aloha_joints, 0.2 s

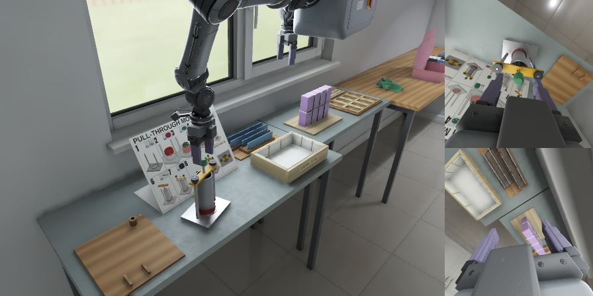R joints 87 54 -101 141 -83 -12 116, 289 -224 389, 0 0 -100, 86 -50 0, 94. L joints 39 97 -92 121 -39 -19 -66, 188 479 241, 0 0 -100, -18 98 0, 65. Torso joints 698. Base. Camera -438 1136 799, 55 -66 -51, -78 -63 -2
[0.673, 1.701, -1.605, 2.107, -0.679, -0.327, -1.146, 0.70, 1.522, 0.948, -1.767, 2.462, -1.442, -0.204, 2.032, 1.00, 0.698, 0.000, 0.000, 0.000]

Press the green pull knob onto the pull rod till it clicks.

[0.759, 1.813, -1.658, 2.218, -0.718, -0.328, -1.146, 1.00, 1.522, 0.948, -1.767, 2.463, -1.443, -0.204, 2.033, 1.00, 0.697, 0.000, 0.000, 0.000]
